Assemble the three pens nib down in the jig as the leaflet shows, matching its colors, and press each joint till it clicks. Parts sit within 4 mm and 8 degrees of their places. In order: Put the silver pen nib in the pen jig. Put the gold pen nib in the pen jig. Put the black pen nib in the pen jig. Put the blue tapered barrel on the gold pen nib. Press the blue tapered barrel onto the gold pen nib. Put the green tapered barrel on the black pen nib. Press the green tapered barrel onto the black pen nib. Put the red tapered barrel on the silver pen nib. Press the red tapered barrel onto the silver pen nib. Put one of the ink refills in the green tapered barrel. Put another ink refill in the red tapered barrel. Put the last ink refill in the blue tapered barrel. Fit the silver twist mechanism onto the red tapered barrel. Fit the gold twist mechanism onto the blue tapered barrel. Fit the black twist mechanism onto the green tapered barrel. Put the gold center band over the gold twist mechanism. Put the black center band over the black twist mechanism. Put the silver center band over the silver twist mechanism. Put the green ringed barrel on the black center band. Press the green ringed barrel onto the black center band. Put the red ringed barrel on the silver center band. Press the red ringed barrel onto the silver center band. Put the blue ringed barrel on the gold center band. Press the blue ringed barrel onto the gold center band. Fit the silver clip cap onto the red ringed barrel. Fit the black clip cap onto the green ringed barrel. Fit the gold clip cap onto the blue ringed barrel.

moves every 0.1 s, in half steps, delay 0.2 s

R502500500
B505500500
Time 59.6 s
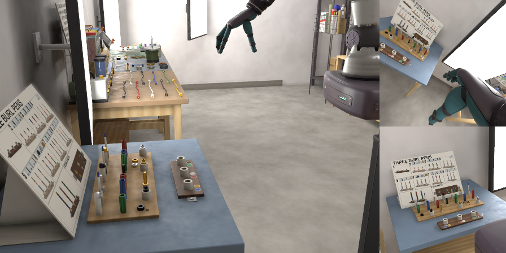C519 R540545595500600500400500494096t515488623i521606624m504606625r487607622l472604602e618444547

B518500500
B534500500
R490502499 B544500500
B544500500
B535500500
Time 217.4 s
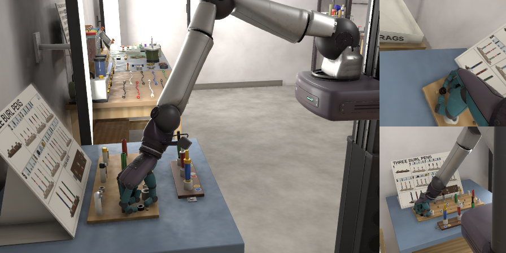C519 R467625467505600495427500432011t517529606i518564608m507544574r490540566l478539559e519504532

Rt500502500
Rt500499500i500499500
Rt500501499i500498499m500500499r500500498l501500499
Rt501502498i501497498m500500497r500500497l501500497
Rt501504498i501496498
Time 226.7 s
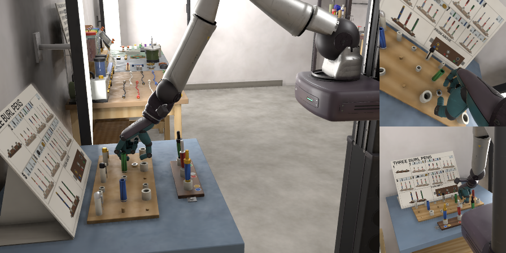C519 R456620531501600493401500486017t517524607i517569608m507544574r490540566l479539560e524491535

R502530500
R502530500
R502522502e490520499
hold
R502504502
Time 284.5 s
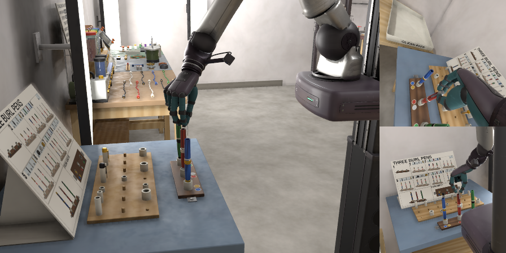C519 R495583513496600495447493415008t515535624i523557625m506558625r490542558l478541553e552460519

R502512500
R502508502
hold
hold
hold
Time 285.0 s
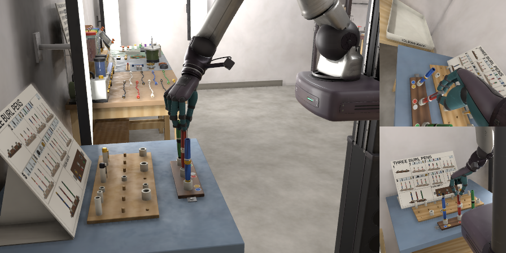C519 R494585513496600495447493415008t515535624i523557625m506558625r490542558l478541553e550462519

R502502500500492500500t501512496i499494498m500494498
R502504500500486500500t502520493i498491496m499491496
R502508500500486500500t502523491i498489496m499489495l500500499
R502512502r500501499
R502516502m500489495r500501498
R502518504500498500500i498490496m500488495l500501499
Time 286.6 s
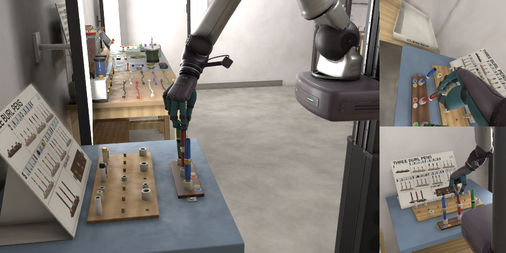C519 R494585513497600498453497412006t515537624i524556625m506558625r490543556l478542551e550462519

hold
hold
R502504502
R502510502
R502512502
R500512502
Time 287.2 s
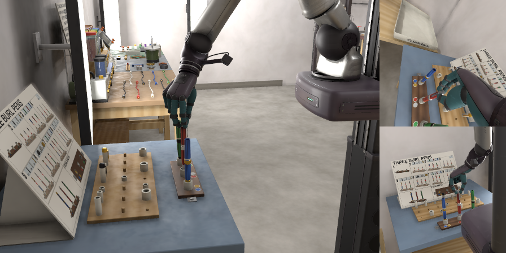C519 R494584513498600499453498412006t515537624i524556625m506558625r490543556l478542551e551461518

R500510502
hold
R502504502
hold
Rt503522491m500489494
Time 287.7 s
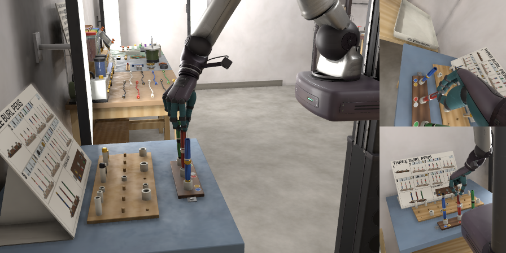C519 R494586513498600499453498412006t515537624i524556625m506558625r490543556l478542551e549462518

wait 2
Rt501511496i499495498m500494498
Rt499500500i499500500m499500500
Rt500498500i500502500m500502500
Rt500496500i500504500m500504500
Rt500491500i501511500m500510500r500499502l500500501
Rt500489500i500512500m500510500r500500504l501498505
Rt500493500i500508500m500506500r500499505l501499503
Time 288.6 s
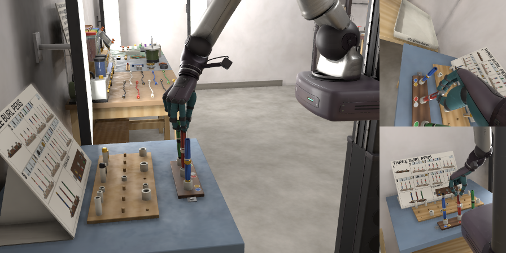C519 R494586513498600499453498412010t515534624i524557625m506560625r490543556l478542551e549462518

Rr500497505l501498505
R502492502r500497504l500500503
R502480502r500498503
R502468502r500500502l500500502
R502462502r500500502
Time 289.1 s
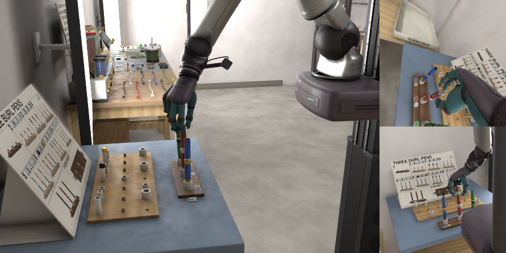C519 R494586513498600499453498412029t515525624i524569625m506569625r490540562l478540557e549462518

R502466502
R502476500r500500502
R502486500l501499501
hold
hold
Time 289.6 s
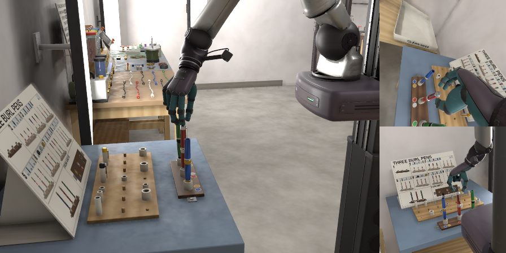C519 R494580513498600499453498412029t515525624i524569625m506569625r490540565l478540559e554459518

hold
R500490502e503498492
R492480503
R468476499
R439480495500502500500
R407496488498504500500
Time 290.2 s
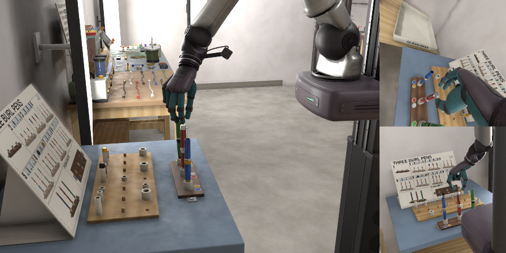C519 R494579513498600499453498412029t515525624i524569625m506569625r490540566l479539560e555458518

R382514484498506502500
R366530482496508502500e418574485
R362542480496508504500e412586486
R362552480496508504500e411596488
R364560480496508504500e413604494
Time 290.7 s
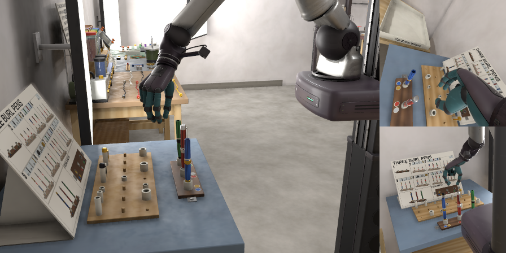C519 R476579510498600498451498413029t515525624i524569625m506569625r490540566l479539560e546465516

R366568482496508504500e416612499
R374576485496508504500e420620505
R392586487496508504500e428620508
R417590489
R447584493
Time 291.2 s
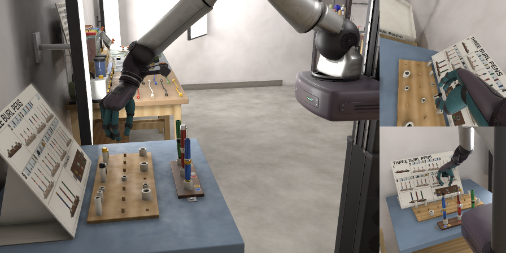C519 R449590507496600497446495416029t515525624i524569625m506569625r490540566l479539560e529485514

R474572496
R490556501
R498542500
R500526500
R502514500
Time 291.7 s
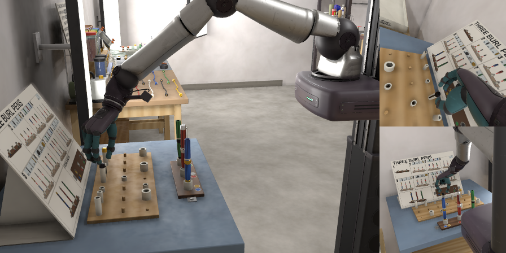C519 R438605505495600496444494417029t515525624i524569625m506569625r490540566l479539560e521502516

R502506502
R502502502
hold
hold
Rt500504500i500496500m500496500
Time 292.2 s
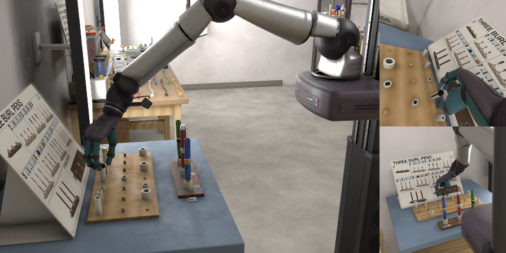C519 R438610505495600496444493417029t515525624i524569625m506569625r490540566l479539560e520505517

hold
R500498502m500496500
Rt500503500i500496500m500496500
Ri500496500m500496500
Rt500503500m500496500
Ri500496500m500496500
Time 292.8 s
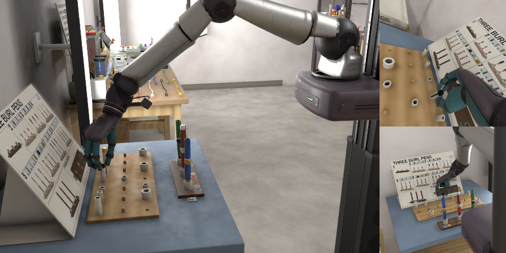C519 R437610505495600496444493417021t515529624i524564625m506564625r490540566l479539560e520505517

Rt500503500i500496500m500496500
Rt500503500i500496500m500496500
Ri500496500m500496500
Rt500503500i499500500m501500500
Rt500501500i499499500m500499500
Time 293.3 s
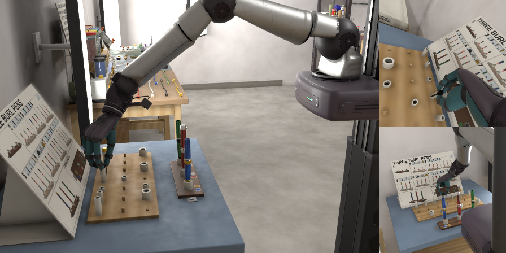C519 R437610505495600496444493417011t515533624i524559625m506558625r490540566l479539560e520505517

Rt500505499i499497499m500497499r500501498l500500498
Rt500505498m500496498r500500497
Rt500507498i499495498m500495498l501500497
Rr500500497
Ri499496499r500500497l501501497
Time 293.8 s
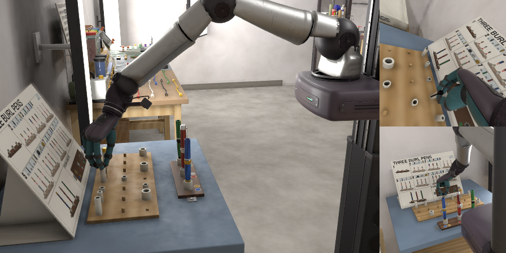C519 R437610505495600496444493417009t515534624i524558625m506557625r490540565l479539558e520505517

Rr500500497
Rr500500497l500500498
Rl500500498
hold
Rr500501498l500501499
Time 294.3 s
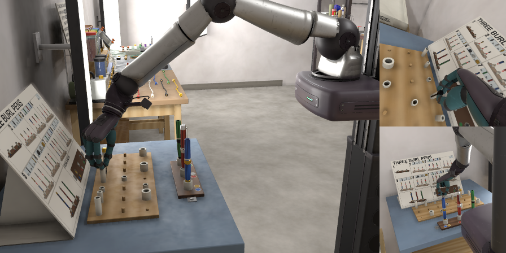C519 R437610505495600495444493417009t515534624i524557625m507557625r490540561l479540555e520505517

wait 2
R502492502r500501499l500501499
R502480502
R502460502
R502440502r499501499
R502418502e521454488
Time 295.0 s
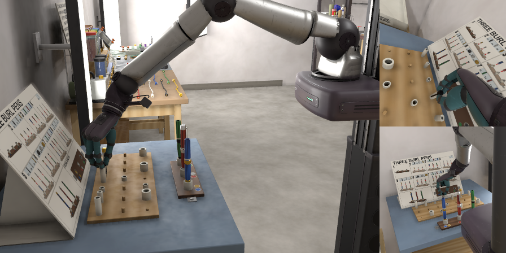C519 R437608505495600495444493417009t515534624i524557625m507557625r490541558l478541552e520504517

R506406501e525446486
R521400510e531434489
R540404523
R572412538
R597420550
